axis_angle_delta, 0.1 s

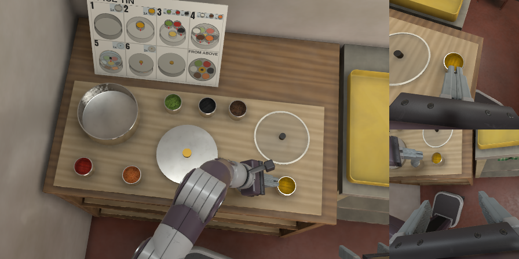R 311 -266 279, 30 32 -90, 41 -90 -18, 94. L 437 -26 112, 26 -67 -70, -93 -37 0, 3. Base. Camera 126 115 1423, 28 9 -96, 35 -94 1

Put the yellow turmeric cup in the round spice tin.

right position: 0.0 0.0 0.0
left position: 0.0 -0.2 0.0; gripper: 0.7
base: 0.0 0.0 0.0
